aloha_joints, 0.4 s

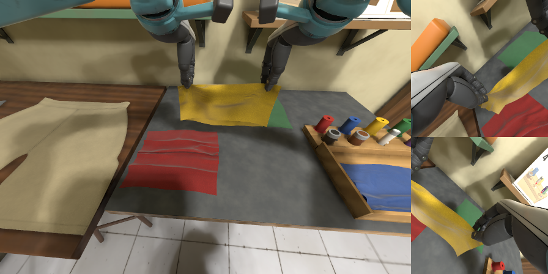R joints 130 33 -74 109 73 -99 72, 582 -114 204, 7 0 -100, 100 0 7, 0, tips 15 40 124, 21 54 125, 4 52 123. L joints 138 27 -84 105 77 -93 77, 583 73 204, 7 0 -100, -100 0 -7, 0, tips 16 -40 124, 21 -54 125, 4 -52 124. Torso joints 85. Base. Head 4 46. Camera 260 7 352, 69 5 -72, 7 -100 0
[2.408, 0.468, -1.466, 1.830, 1.347, -1.622, 1.346, 0.00, 0.016, -0.040, 0.124, 0.021, -0.054, 0.125, 0.004, -0.052, 0.124, 2.267, 0.582, -1.292, 1.902, 1.273, -1.728, 1.250, 0.00, 0.015, 0.040, 0.124, 0.021, 0.054, 0.125, 0.004, 0.052, 0.123, 0.085, 0.000, 0.000, 0.000, 0.072, 0.804]

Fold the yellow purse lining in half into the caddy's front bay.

[2.409, 0.467, -1.466, 1.831, 1.348, -1.623, 1.347, 0.00, 0.017, -0.041, 0.124, 0.021, -0.052, 0.124, 0.004, -0.052, 0.123, 2.268, 0.583, -1.291, 1.904, 1.274, -1.728, 1.251, 0.00, 0.016, 0.042, 0.123, 0.021, 0.052, 0.124, 0.004, 0.052, 0.123, 0.085, -0.035, -0.097, 0.000, 0.070, 0.804]
